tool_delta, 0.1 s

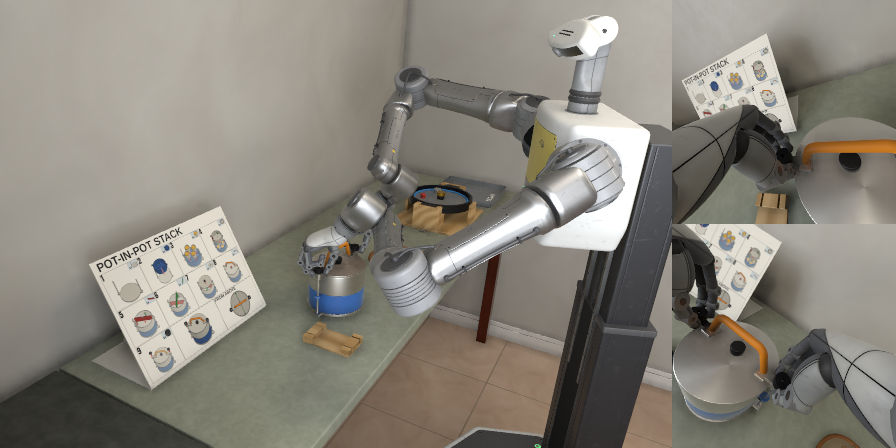R 80 682 1463, -5 99 -12, -92 0 38, 17, tips 16 33 134, 25 67 136, 7 65 135, -11 43 70. L -17 682 1314, 1 99 14, 100 0 -7, 16, tips 16 -35 133, 26 -67 134, 7 -69 135, -11 -43 68. Base. Camera 822, 1 39 92, 100 -4 0

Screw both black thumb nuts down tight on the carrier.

R501500500498500519484t503530489i498484495m499487494r500500497 L500499499497500520485t501480492i498509497m499512495r500500497 B500500500
